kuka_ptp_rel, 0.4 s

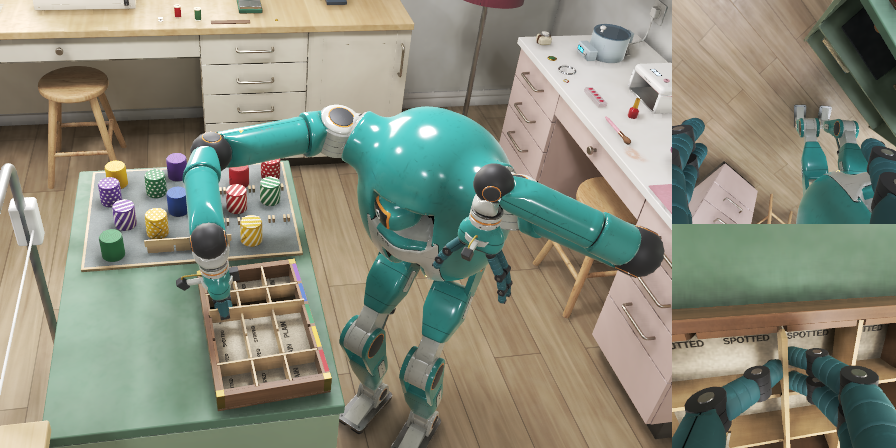R joints 109 59 -75 80 -80 96 -2, 559 -205 63, -17 -3 -98, -65 -75 14, 0, tips 0 -7 144, 12 7 146, -12 7 146. L joints 115 94 -47 130 -53 106 -18, 330 251 247, -1 -1 -100, 0 -100 1, 126, tips 0 75 145, 12 -74 147, -12 -74 147. Torso joints 381. Base. Camera 1407 573 1242, -67 -40 -63, -55 83 6

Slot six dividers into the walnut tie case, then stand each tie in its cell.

R: PTP_REL {A1 -0.76, A2 -0.47, A3 0.00, A4 -1.82, A5 0.41, A6 -0.13, A7 -1.58}
L: PTP_REL {A1 0.01, A2 -0.05, A3 -0.01, A4 -0.02, A5 -0.01, A6 0.01, A7 0.03}
